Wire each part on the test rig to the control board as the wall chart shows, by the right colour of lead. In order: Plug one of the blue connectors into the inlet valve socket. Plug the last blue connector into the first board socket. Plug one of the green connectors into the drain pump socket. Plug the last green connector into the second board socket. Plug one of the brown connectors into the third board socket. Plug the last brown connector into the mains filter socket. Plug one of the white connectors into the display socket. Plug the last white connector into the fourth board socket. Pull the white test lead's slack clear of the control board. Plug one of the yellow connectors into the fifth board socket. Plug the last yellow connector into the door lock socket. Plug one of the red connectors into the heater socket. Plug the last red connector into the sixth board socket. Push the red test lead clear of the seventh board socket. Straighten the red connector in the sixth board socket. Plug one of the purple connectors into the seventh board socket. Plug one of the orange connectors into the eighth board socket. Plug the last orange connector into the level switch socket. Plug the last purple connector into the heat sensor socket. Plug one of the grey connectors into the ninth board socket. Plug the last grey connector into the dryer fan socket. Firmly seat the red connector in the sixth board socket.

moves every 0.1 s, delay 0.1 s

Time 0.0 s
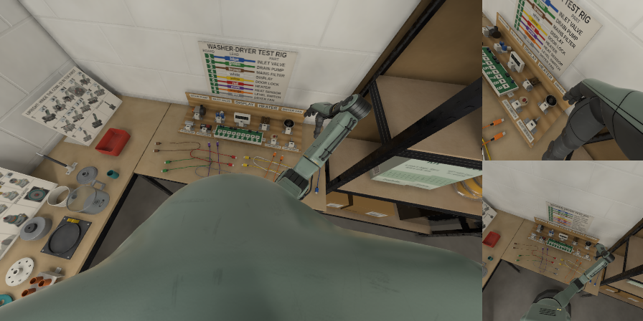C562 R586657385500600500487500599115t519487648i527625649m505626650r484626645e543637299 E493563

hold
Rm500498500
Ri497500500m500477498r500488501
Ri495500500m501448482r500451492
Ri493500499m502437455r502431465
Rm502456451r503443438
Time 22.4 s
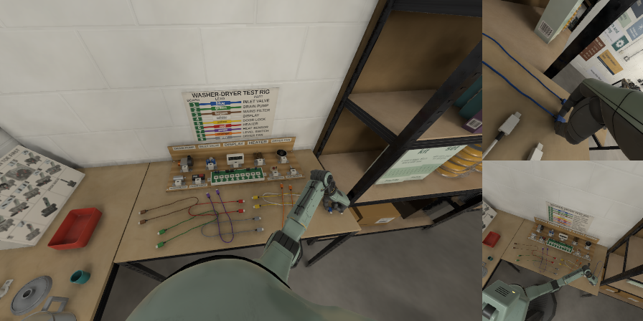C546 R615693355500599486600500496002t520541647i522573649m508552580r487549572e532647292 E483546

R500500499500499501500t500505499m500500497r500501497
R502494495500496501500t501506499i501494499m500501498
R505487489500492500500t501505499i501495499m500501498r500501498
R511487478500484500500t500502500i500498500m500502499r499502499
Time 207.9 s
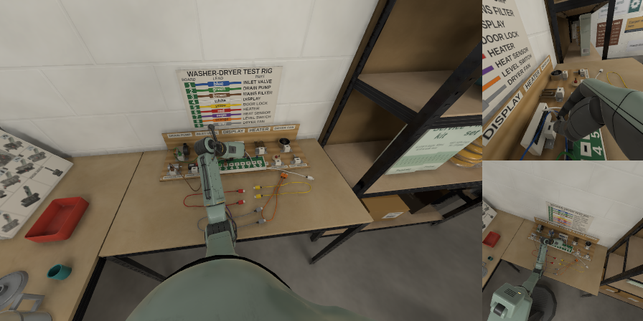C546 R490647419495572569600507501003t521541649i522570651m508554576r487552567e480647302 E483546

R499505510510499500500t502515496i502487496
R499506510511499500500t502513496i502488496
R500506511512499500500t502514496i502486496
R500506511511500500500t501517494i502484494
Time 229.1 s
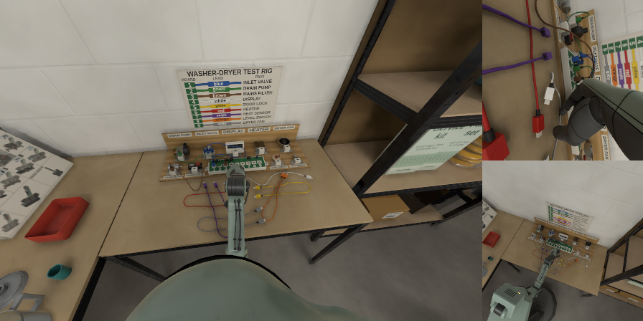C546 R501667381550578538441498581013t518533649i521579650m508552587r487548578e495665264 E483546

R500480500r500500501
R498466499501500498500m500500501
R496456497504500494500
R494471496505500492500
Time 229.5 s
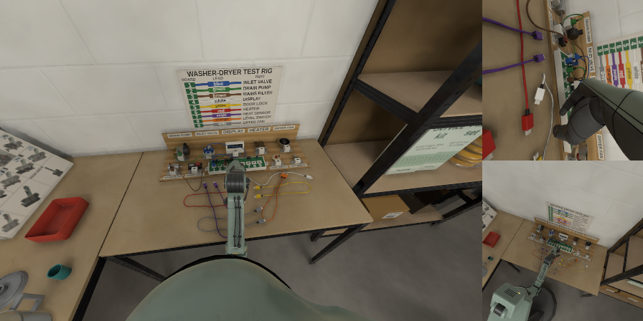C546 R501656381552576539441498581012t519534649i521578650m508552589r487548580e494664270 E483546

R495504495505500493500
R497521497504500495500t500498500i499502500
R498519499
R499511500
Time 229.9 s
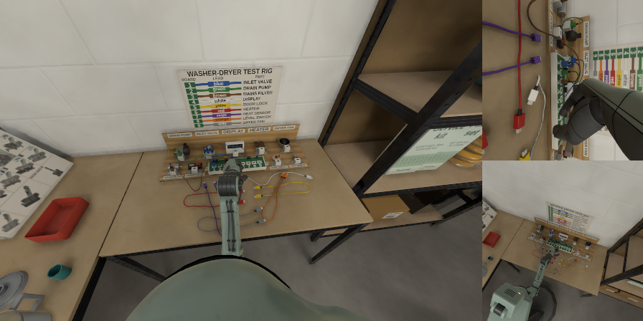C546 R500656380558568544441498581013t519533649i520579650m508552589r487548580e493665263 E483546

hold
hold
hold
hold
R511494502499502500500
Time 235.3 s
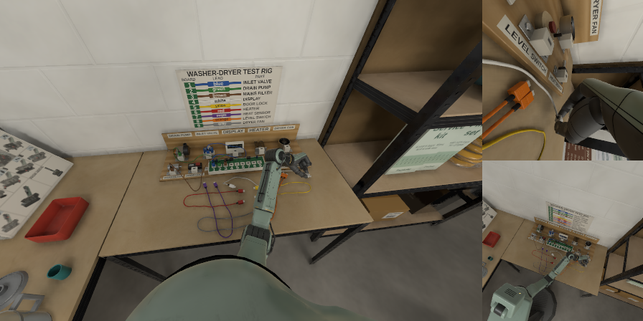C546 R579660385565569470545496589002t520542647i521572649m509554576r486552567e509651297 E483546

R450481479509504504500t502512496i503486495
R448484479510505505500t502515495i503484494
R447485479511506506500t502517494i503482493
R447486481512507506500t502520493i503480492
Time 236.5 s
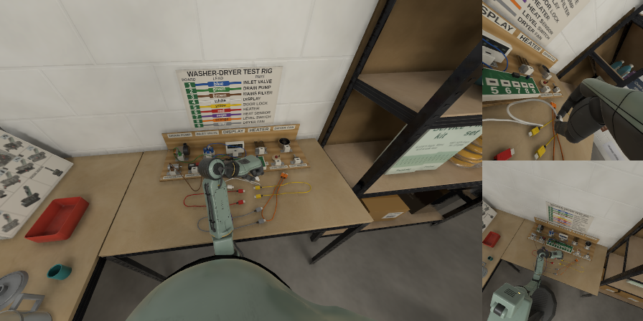C546 R508641368533594513575466557002t520542647i522571649m509554576r486552567e484659282 E483546

R461490525525512519500
R471494536524512520500
R480497544523512521500
R489502550521511520500
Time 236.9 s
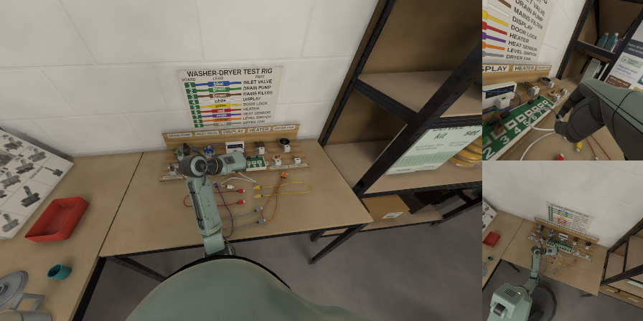C546 R492638382511589544592474530002t520542647i522571649m509554576r486552567e480656288 E483546

R495506553519510518500
R500510553517508516500
R503513550514507514500
R504514540510505511500
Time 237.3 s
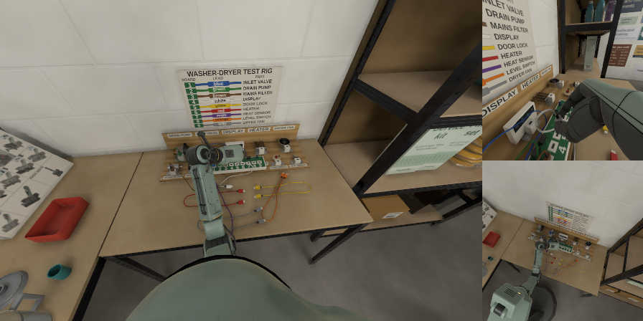C546 R489640405497576565599494511002t520542647i522571649m509554576r486552567e480652296 E483546

R504514529506503506500
R502512518503501502500
R500509510
R500505505t504519493i502481493
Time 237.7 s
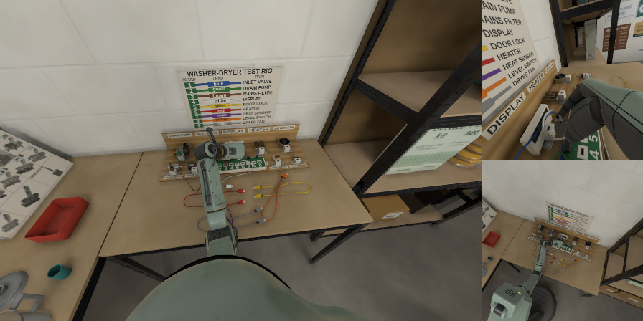C546 R490646417494571570600501507002t520542647i522571649m509554576r486552567e481650299 E483546

Rt503512496i501488496
Rt503507498i501493498
hold
hold
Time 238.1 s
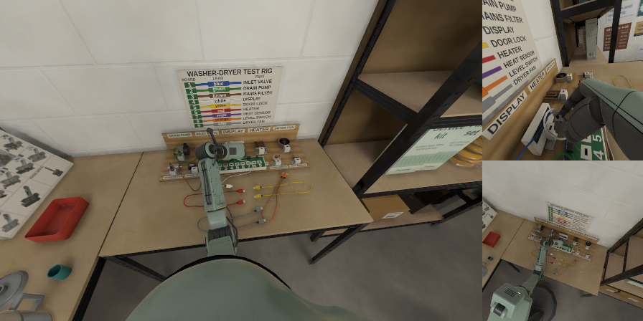C546 R490647418494570571600501507002t521542648i522572649m509554576r486552567e481650299 E483546

Rt501508498
R500501503
R500501509
R499501514501500500500
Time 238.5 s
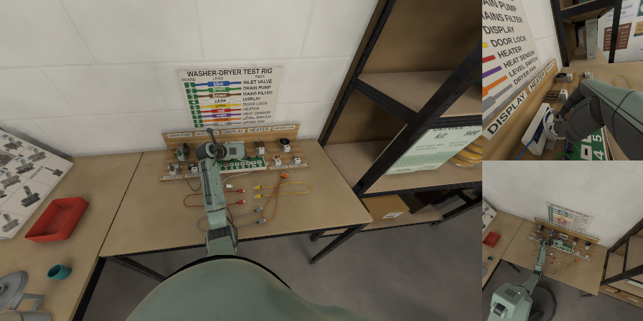C546 R490647419494571571600501507003t521541648i522572649m509554576r486552567e481649300 E483546

R499504517502499499500
R499507516t501510497i501491497
R499509511t501513496i501488496r500500501
R499509505501500500500t500515495i502485495
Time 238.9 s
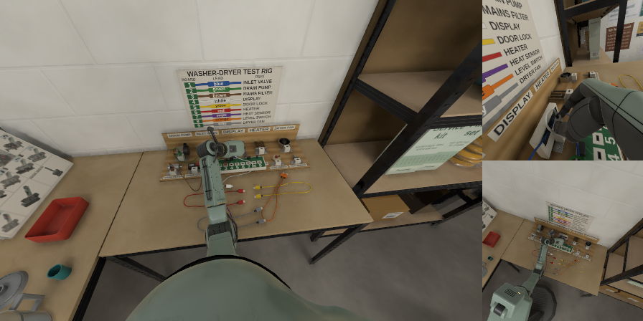C546 R490649426494569572600500508003t520541648i521572649m509554576r486552567e481647303 E483546

R500507502t500509497i501490497
R500506500t501508498i502491498
R500505500
R500505500
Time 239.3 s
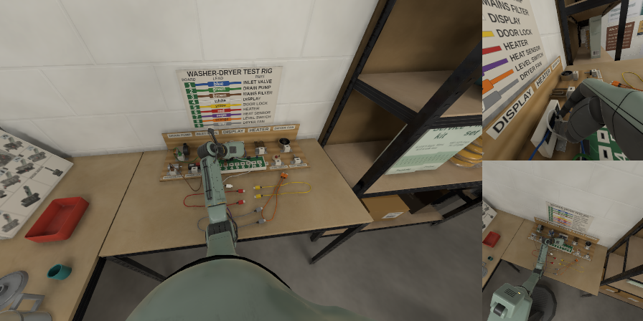C546 R490652427494569572600500508003t519542648i522572650m509554576r486552568e481648302 E483546

R500504500
R500505499t501510497
R500505500t501513496i501487495
R500505501t502516495i502484494
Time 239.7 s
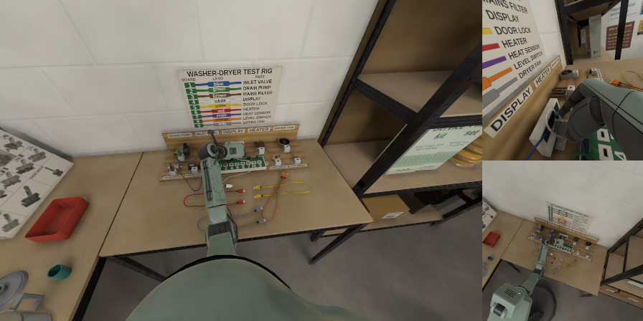C546 R490654427494569573600500508002t520542648i522571650m509554576r486552568e481648302 E483546

Rt502518494i503482493
Rt502521493i503480493
Rt502523492i503478491
hold
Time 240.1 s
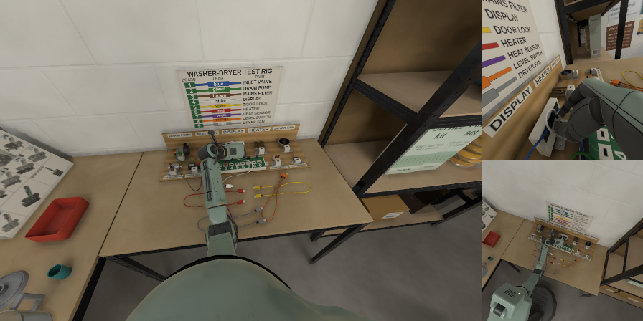C545 R490654427494568573600500508002t520542648i522571649m509554576r486552568e481648302 E483546

hold
R499504500500502501500
R499504500500504502500
R499505501500503501500
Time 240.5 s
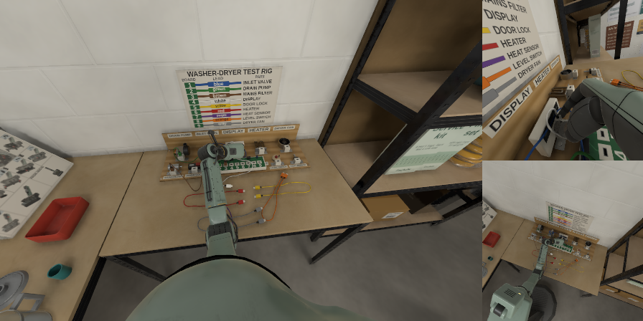C546 R490654427495568573600501506001t520542648i521571649m509554576r486552568e481648302 E483546

R500507501
R500509501
R500511501
R500512501
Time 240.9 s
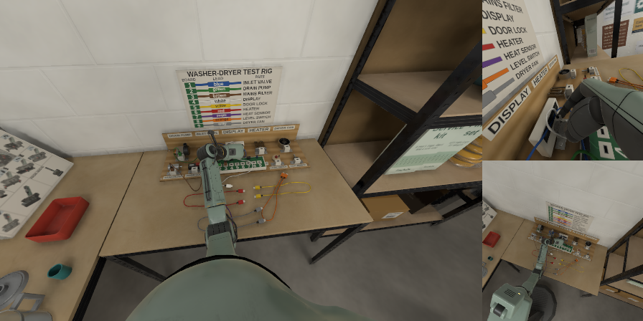C545 R490654427496567574600501504001t520542648i521571649m509554576r486552568e481648302 E483546

R500513502
R500514502
R500514502
hold
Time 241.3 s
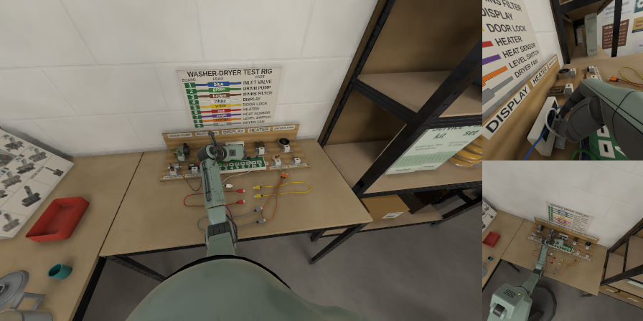C545 R490656427496567574600501504001t521542648i522570649m509554576r486552568e481648302 E483546

hold
R499507501
R499502500
R500500500
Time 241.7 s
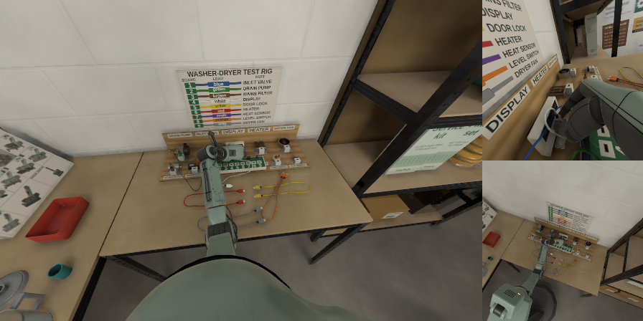C545 R490655427496567574600501504002t521542648i521571649m509554576r486552568e481648302 E483546

R500499500
R500499500
R500499500t502520493i504481493
Rt501513496i502488496r500500499
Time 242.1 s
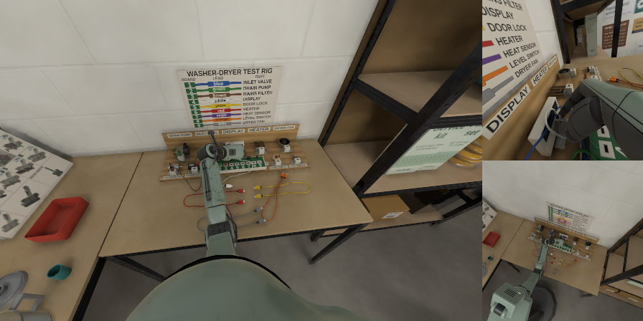C546 R490655427496568573600501504002t520542648i521571649m509554576r486552568e481648302 E483546

Rt501510497i501491497
hold
hold
R500502500
R500504500t501509498i501491498
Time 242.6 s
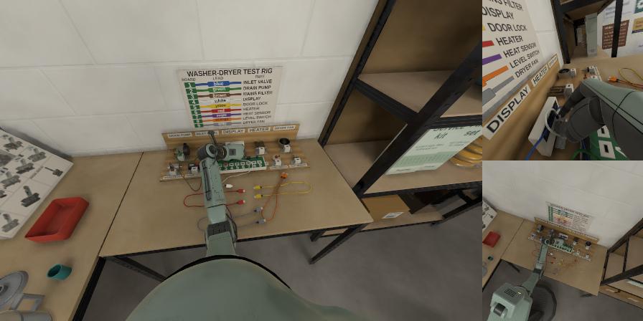C546 R490655427496568573600501504002t520542648i521572650m509554576r486552567e481648302 E483546

R500504499t501507498i501493498
Rr500500501
Rt500504499i501495499m500500502r500499503
Rt500499500i499500500m500498507r500497508
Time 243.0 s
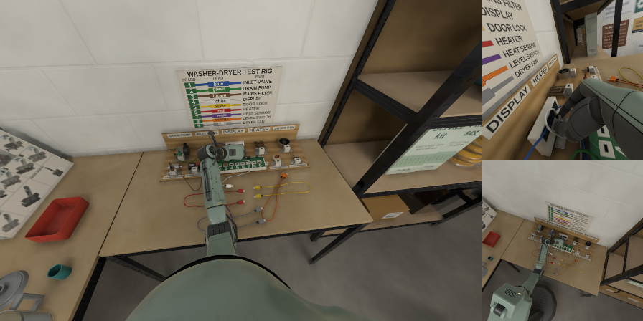C546 R490655427496568573600501504003t520541648i522572650m509554576r486552568e481648302 E483546

Rt499496500i499504500m500497510r500499508
Rt499495500m499499510r500498508
Ri500503500r500499506
Ri500501500m500500503
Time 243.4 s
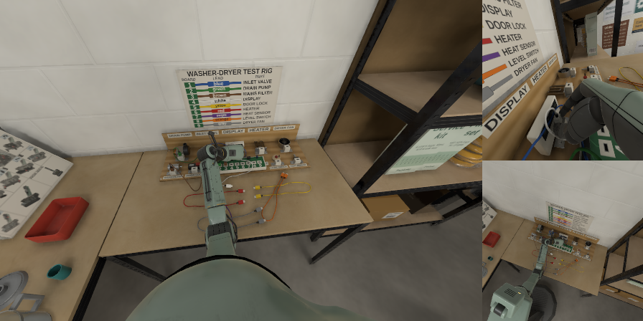C546 R490656427496568573600501504008t520537648i521576650m508552588r487549578e481648301 E483546

R500498499m500500502
hold
R500499500m500501501
hold
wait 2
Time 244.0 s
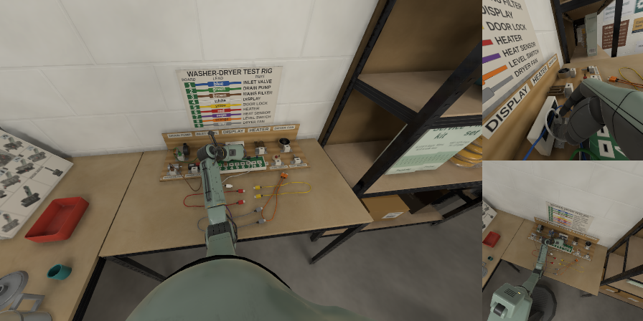C546 R490656426496568573600501504009t520536648i521576650m508553590r487549580e481648302 E483546

R500489493
R499477484499500499500
R498467476495496495500
R496461470489491489500
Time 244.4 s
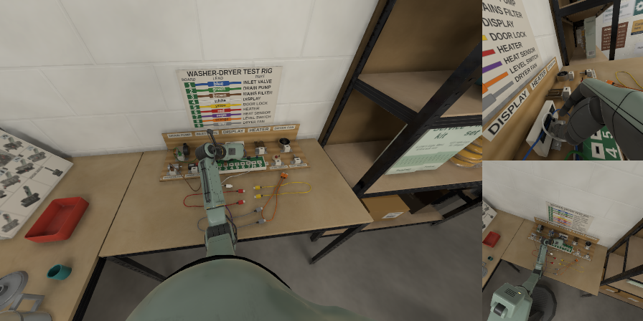C546 R489647420497570571600498506009t519536648i521576650m508553590r487549580e480649300 E483546

R494464470484488484500
R493470472481486481500t500498500i499502500
R492477473479484479500t500496500i499504500
R491483473478483478500
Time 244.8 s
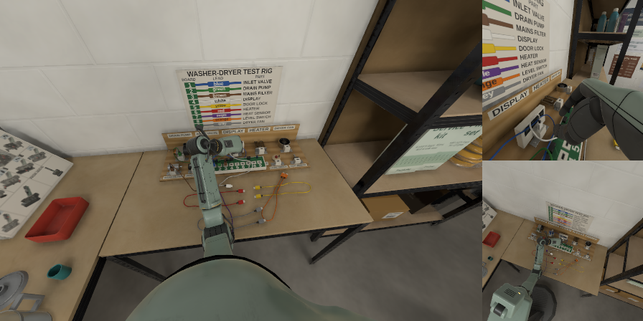C546 R487634406506587550592476530012t519534648i520578650m508553590r487549580e477648301 E483546

R490489475478482478500i500502500
R490494476478482478500
R490500476478483478500
R490505477478483478500
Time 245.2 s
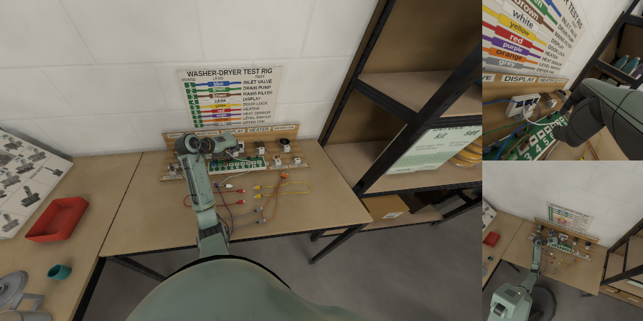C546 R484632394527593524569464562015t519532648i521580650m508553590r487549580e473648299 E483546

R490510478478483478500
R490514479478483478500
R490519479478483478500
R490524479478483478500
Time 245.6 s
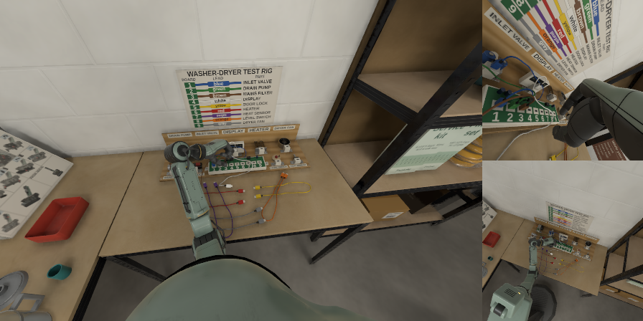C546 R481637384554584505538471588015t519532648i521580650m508553590r487549580e471651293 E483546

R490529479479483479500
R491535480479484479500
R494535485483487483500
R496532490488491488500
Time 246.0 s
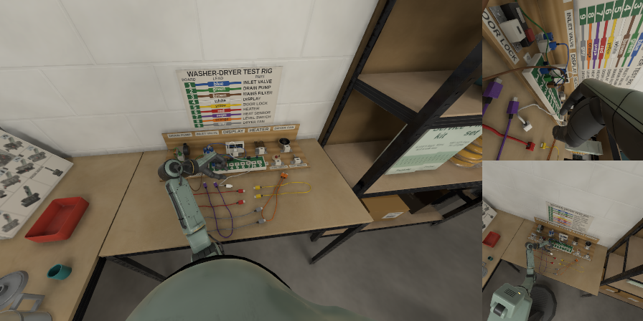C546 R478651375577563498509492599015t519532648i521580650m508553590r487549580e472657282 E483546

R498524494493495494500
R499516497
R499509499
R500503500
